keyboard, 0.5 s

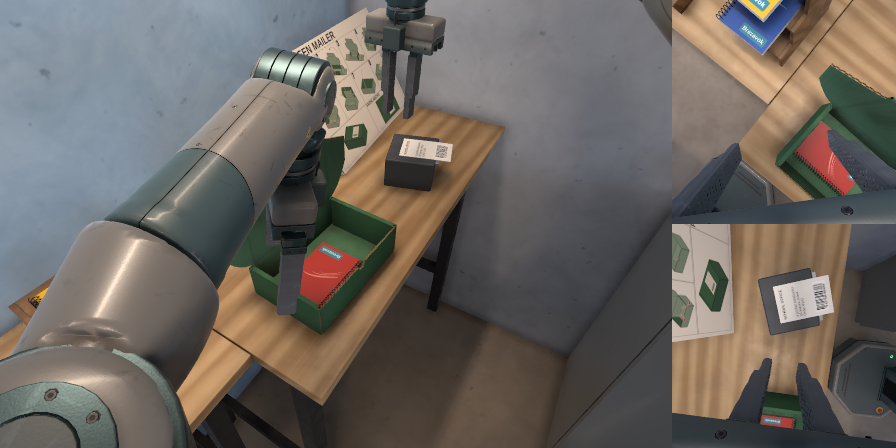R 109 360 723, 0 100 0, 81 0 -59, 34. L -93 421 370, -18 98 -3, -24 -1 97, 117. Base. Camera 574, -2 67 74, 100 3 0

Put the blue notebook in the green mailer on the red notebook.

L> a125 f6 s64 e35 z11
